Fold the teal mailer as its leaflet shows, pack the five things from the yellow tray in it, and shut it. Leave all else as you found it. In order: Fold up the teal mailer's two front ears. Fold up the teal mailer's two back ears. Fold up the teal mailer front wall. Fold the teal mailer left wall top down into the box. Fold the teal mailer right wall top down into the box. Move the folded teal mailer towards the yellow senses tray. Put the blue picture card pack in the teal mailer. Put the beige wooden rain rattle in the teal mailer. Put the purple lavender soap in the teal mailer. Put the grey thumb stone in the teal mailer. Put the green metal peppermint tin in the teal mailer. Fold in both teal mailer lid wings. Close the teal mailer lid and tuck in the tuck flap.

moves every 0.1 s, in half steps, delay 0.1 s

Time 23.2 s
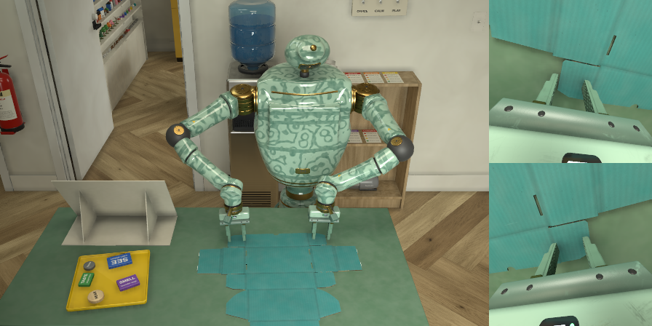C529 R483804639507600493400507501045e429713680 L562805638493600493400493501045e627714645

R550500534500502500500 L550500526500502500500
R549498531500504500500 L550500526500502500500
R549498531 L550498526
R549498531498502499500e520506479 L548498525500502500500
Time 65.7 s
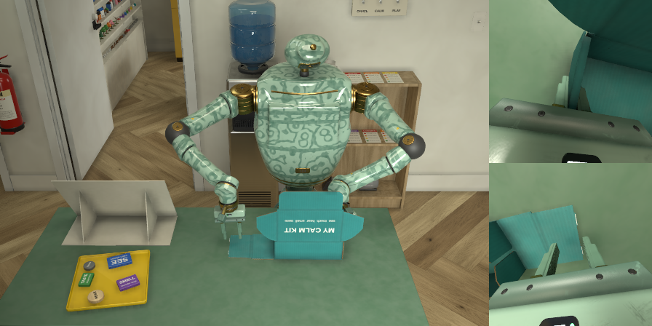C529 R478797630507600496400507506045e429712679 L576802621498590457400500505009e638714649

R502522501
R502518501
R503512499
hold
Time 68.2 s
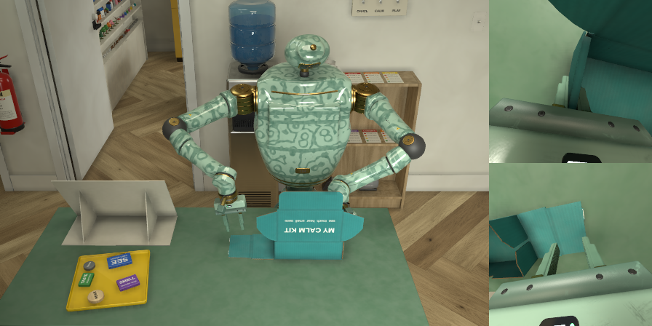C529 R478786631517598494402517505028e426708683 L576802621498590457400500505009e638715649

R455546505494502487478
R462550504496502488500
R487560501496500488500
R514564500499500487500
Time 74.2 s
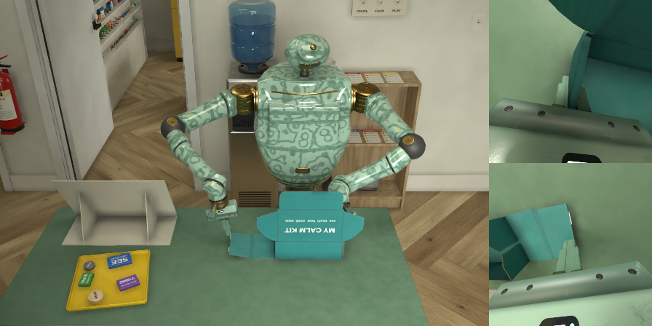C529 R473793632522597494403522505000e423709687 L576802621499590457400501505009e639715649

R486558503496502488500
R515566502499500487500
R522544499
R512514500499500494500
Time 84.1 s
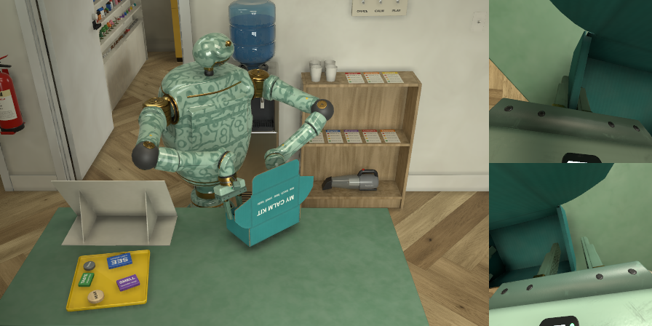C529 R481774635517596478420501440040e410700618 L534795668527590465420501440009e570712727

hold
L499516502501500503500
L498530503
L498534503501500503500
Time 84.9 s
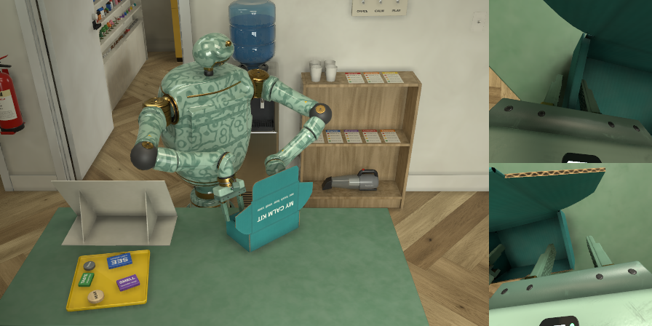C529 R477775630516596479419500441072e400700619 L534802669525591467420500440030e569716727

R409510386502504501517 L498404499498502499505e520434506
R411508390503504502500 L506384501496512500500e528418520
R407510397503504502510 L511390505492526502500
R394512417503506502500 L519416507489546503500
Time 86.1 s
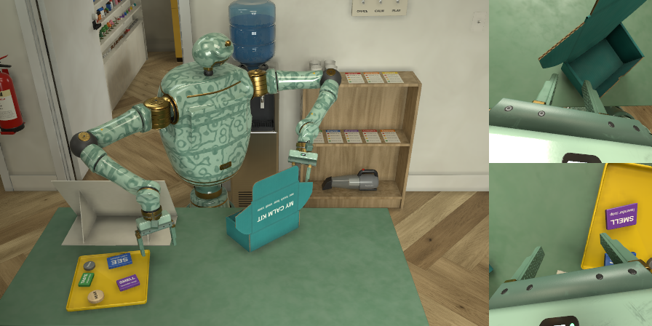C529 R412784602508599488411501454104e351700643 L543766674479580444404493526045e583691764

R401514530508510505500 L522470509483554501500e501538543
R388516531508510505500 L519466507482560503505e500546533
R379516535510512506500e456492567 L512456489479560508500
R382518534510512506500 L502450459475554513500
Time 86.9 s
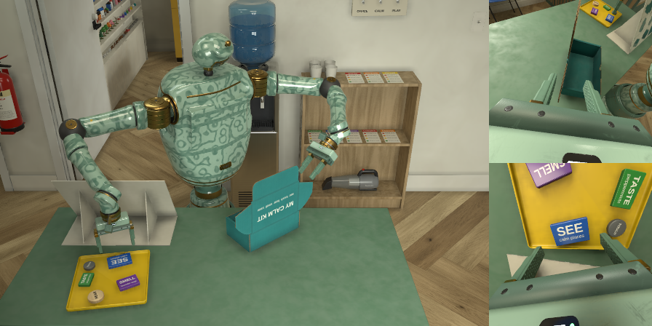C529 R375789613501600498406501465104e337697664 L547750663435559452440500580050e583703761

hold
hold
L499500502
hold
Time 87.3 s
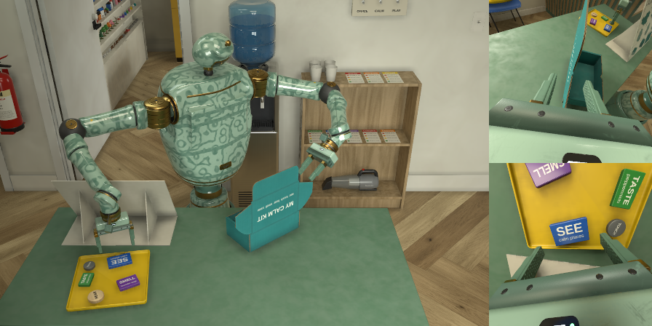C529 R374790613501600498406500465104e337697663 L546748659434556450440500580050e582706759

hold
R502498501
hold
hold
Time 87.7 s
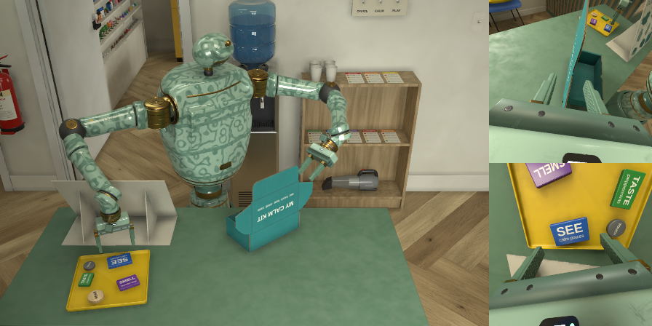C529 R375789613501600498406500465104e337697663 L546748660434556450440500580050e582706759

hold
R501538498 L483512489500502500495e496518491
R501574498 L466526479499502502490e492530476
R501574498 L456534472499502502500
R500550500 L459530475500502500490
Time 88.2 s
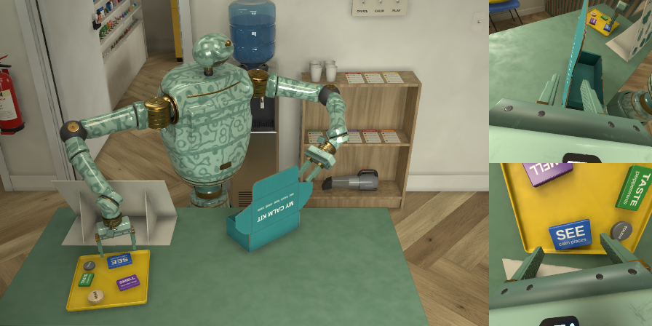C529 R375797613501600498406500465104e340698659 L542751658433556451441500580040e582709756

R499532502 L472518487
R499522502 L489506495500500500470
R499512502
hold
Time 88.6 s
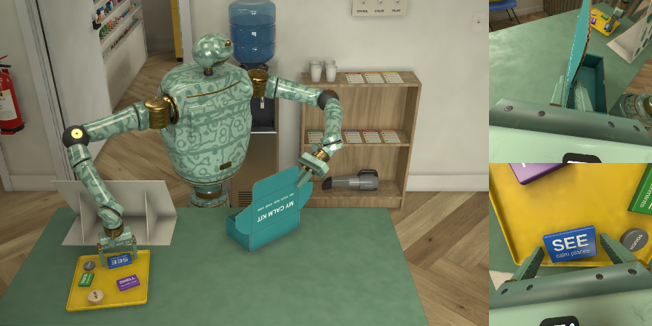C529 R375805612501600498406500465104e343700653 L537755654433556451441500581002e580712752

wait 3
R500500500
R500496500501500503479
hold
hold
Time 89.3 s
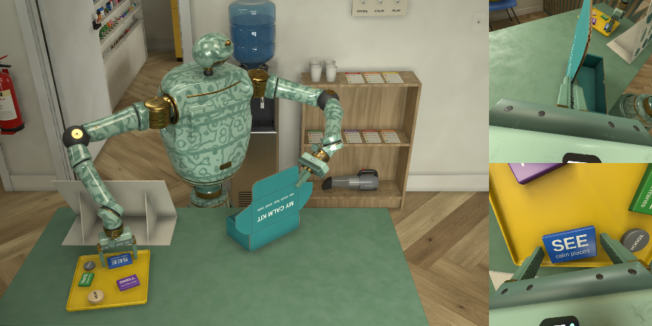C529 R375805612501600499406501466099e343700653 L537755654433556452441499581002e580712752

hold
R500490500
R502454501
R502422501
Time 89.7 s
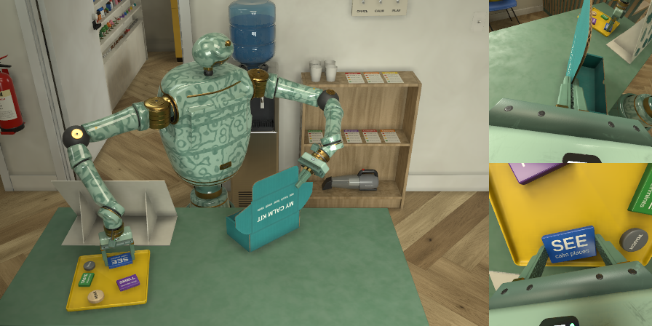C529 R375805612500600499406500465085e343699654 L537755654433556452441499581002e580712752

R500436500
hold
R500496500 L500500500
hold
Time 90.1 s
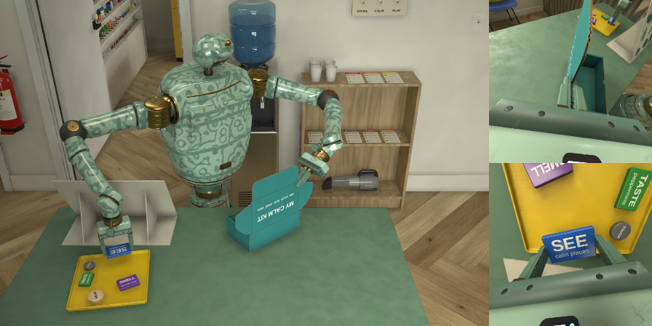C529 R375794612500600498406500465085e339697660 L537755654433556451441500581002e580712752

R509496501
R559486497500494500500
R613476493500490500500
R644470493500486500500
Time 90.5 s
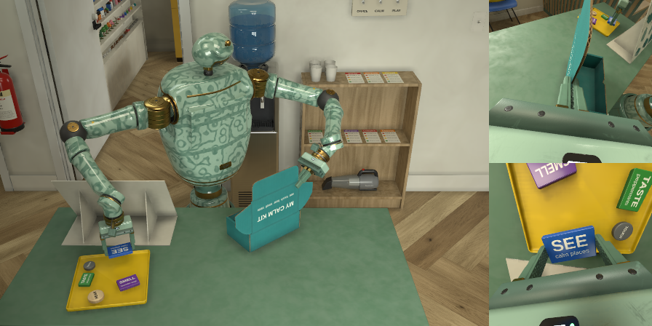C529 R379793612500600499407500464085e340698658 L537755654433556451441500581002e580712752

R650468495500486500500
R650466495501486498500
R648468494499486497500
R645470494498486499500e592504421
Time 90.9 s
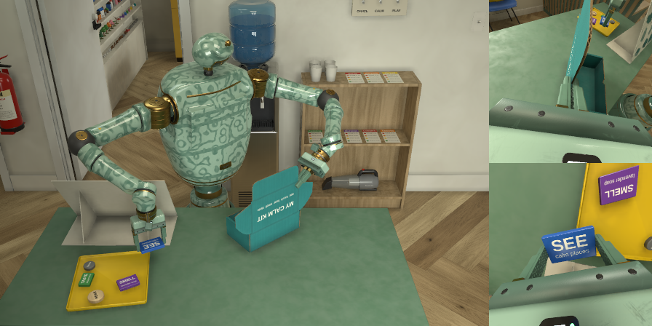C529 R410786611500600499411500455085e352700642 L537755654433556451441500581002e580712752

R645470499500488500500
R645472510500490500500
R638478528500490500500
R627486549498492499500
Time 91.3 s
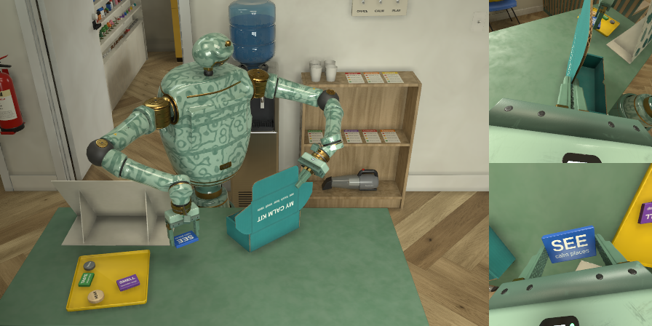C529 R440780611500600499415500447085e373701626 L537755654433556451441499581002e580712752

R619492565499494497500
R615498577e612498476
R612500582501498498500
R609500582500498500500
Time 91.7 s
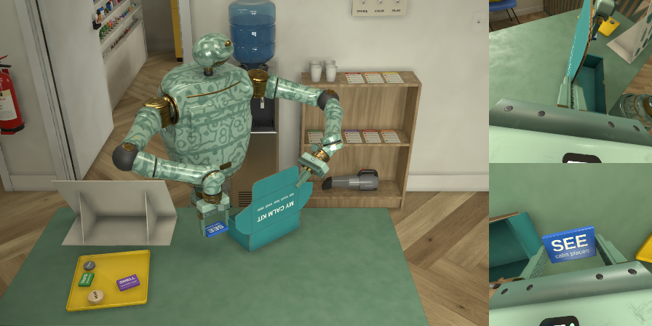C529 R468778625501600498417500444085e403701618 L537755654433556451441500581002e580712752

R606502583501496498500
R604502582
R599510579499498497500
R571546556
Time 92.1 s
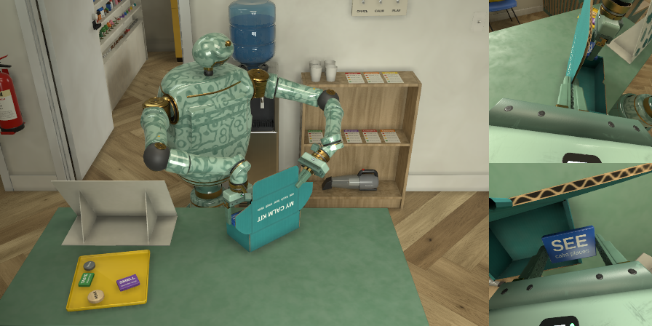C529 R490779643501600499418500442085e428702621 L537755654433556451441500581002e580712752

R536584530500498500500
R509606508
R499608502
R497580498
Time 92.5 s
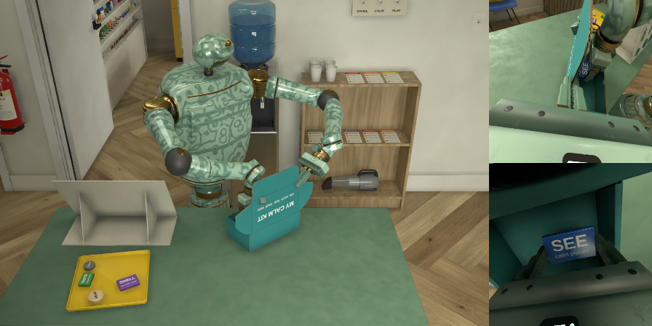C529 R498796649500600499419499442085e436715626 L537755654433556451441500581002e580712752

R497548498
R497520498
hold
hold
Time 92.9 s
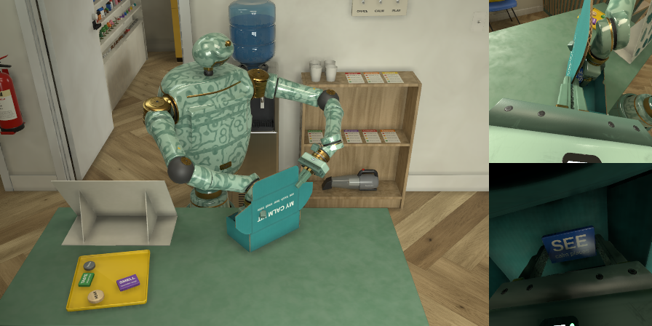C529 R497805648501600499419500442085e436720627 L537755654433556451441500581002e580712752

hold
R498500499500500500515
hold
hold
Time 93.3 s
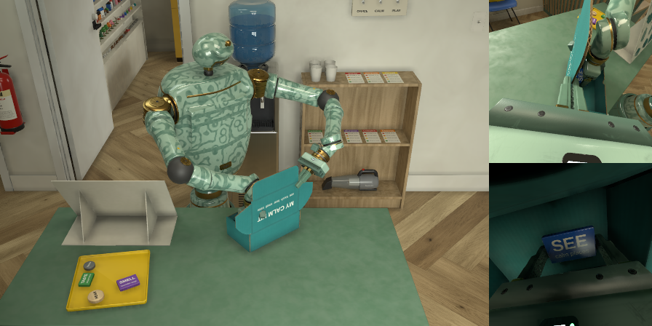C529 R497805648501600499419500442100e436720627 L537755654433556451441500581002e580712752

hold
R500490500
R502448497
R504402493
R499378490
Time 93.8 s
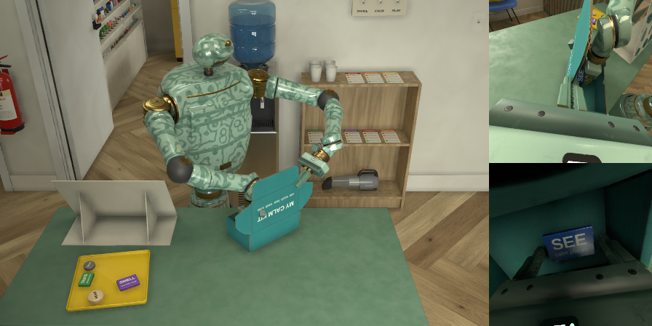C529 R497801648501600499419500442100e435717626 L537755654433556451441500581002e580712752

R483384482500500500490
R439424457
R395466434498500499493
R367490419498502499500
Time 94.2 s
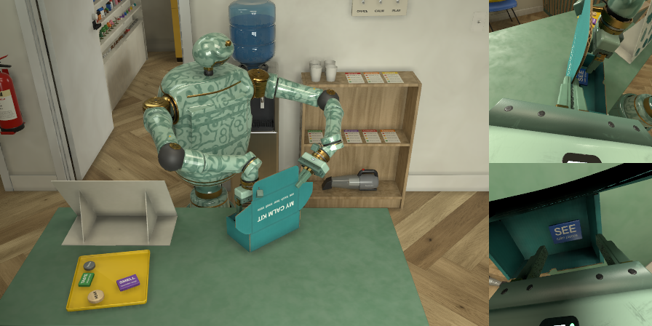C529 R493780644501600498419500441090e427703621 L537755654433556451441500581002e580712752

R364496419498502499493
R366500421497502501500
R367502422497504501500
R369504423497504501500
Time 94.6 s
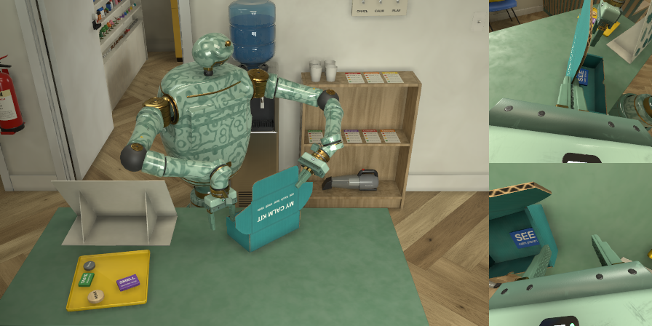C529 R466778627503600496418500442075e396701619 L537755654433556451441500581002e580712752

R371508424496504500497
R374512426494506499500
R378514428492506497500
R378514428492506497500
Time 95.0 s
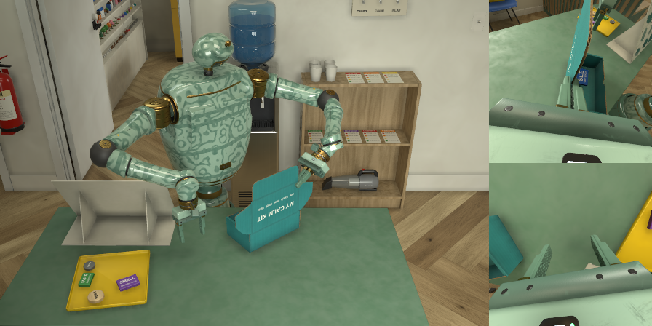C529 R437780609505600493416500445072e366701631 L537755654433556451441500581002e580712752

R378514428493506496500
R379516429493506496500
R379516429492506497500
R380514427492506497500
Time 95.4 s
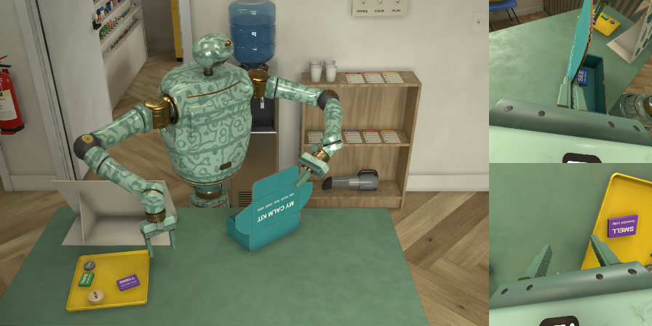C529 R415783596507599489414500448072e355701639 L537755654433556451441500581002e580712752

R379514429492506497500
R381516430492506497500
R379516429492506497500
R380514427493506496500
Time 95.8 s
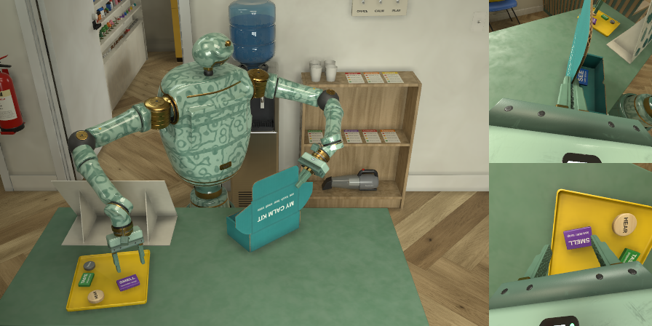C529 R390787581509598483412500452072e350700644 L537755654433556451441500581002e580712752

R389512433493506496500
R429508455494504499500
R475502484
hold
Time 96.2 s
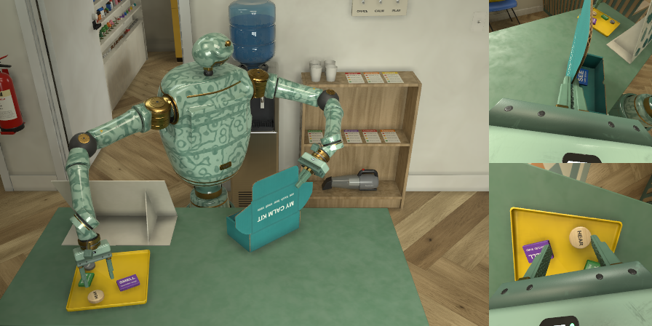C529 R368789568511597479410501456072e352701642 L537755654433556451441500581002e580712752

hold
hold
hold
R502500501
R503502502
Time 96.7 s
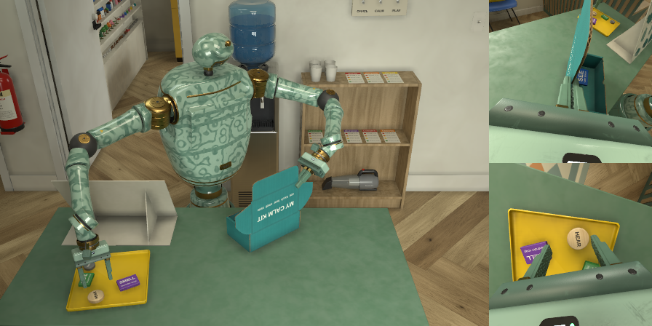C529 R368789568511597478410500456072e352701642 L537755654433556451441500581002e580712752

hold
hold
hold
R484536499
R471572501
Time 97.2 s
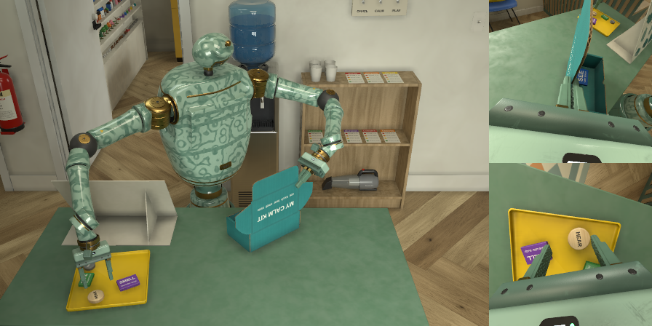C529 R369790568511597478410500456072e352702642 L537755654433556451441500581002e580712752

R477578500
R490554501
R499528502
R499510502500500500479
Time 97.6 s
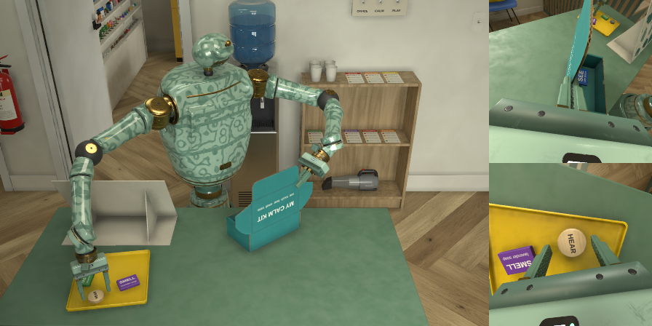C529 R365803568511597479410500456072e357707638 L537755654433556451441500581002e580712752

hold
R500498500
hold
R500492500
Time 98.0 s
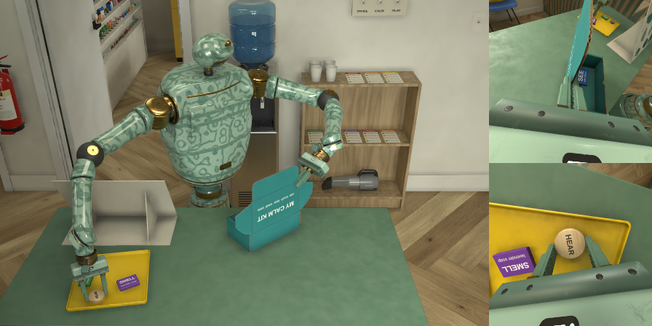C529 R365805568511597479410500456053e358708637 L537755654433556451441500581002e580712752

R500456500
R500422500
R500436500
R500472500
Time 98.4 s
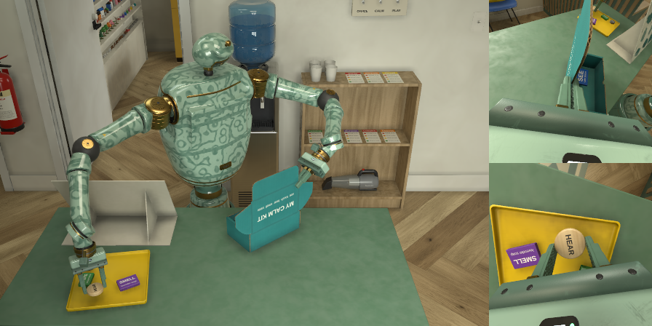C529 R364794568511597478410500456053e354704640 L537755654433556451441500581002e580712752

R500496500500500500500
hold
hold
hold
